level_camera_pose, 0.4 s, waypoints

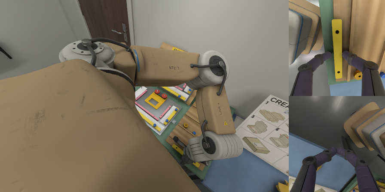R 370 486 -237, 0 100 0, -96 0 29, 0, tips 0 -7 146, 0 6 146. L 199 613 109, 9 99 10, 65 -13 75, 22, tips 0 20 146, 0 -19 146. Base. Head 66 52. Camera 633, 0 79 62, 100 0 0
R593622191500600500404500529000t500500500i500500500 L550653277509599510565487575022t500500500i500500500 B500500500 E500500

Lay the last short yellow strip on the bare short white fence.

Rt500503499i500497499 L550654277509599510565487575020t500501500i500504500
